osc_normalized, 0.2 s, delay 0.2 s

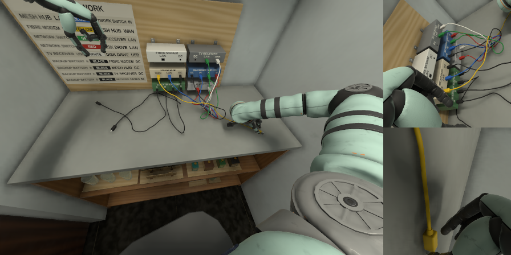R 382 -544 22, -59 -43 -68, 59 -81 0, 16, tips 12 19 104, 13 59 106, 5 36 63. L 611 35 342, 0 0 -100, -37 93 0, 16, tips 13 -19 104, 13 -59 105, 5 -36 62. Base. Head -25 40. Camera 174 -37 497, 55 -32 -78, -41 -91 8

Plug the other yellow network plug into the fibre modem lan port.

[0.001, -0.003, -0.020, 0.000, 0.000, 0.000, 0.60, 0.000, 0.000, 0.000, 0.000, 0.000, 0.000, 0.000, 0.000, 0.000, 0.000, 0.000, 0.000, 0.000, 0.000, 0.000, 0.60, 0.000, 0.000, 0.000, 0.000, 0.000, 0.000, 0.000, 0.000, 0.000, 0.000, 0.000, 0.000, 0.000, 0.000]
